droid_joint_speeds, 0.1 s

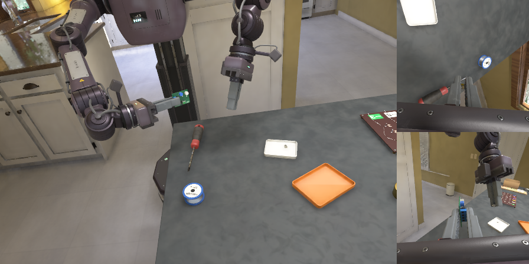R joints 77 1 -104 34 -13 88 -135, 543 129 185, -54 84 -9, 81 55 22, 12. L joints 103 72 -106 106 -52 1 10, 563 290 163, 46 -28 -84, 78 -33 54, 7. Torso joints 770. Camera 1172 293 537, -79 -14 -59, -6 99 -16

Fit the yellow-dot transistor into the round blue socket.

[0.00, 0.00, 0.00, 0.00, 0.00, 0.00, 0.00, 1.00, 0.02, 0.14, 0.07, 0.25, 0.23, 0.06, -0.52, 1.00, 0.000]
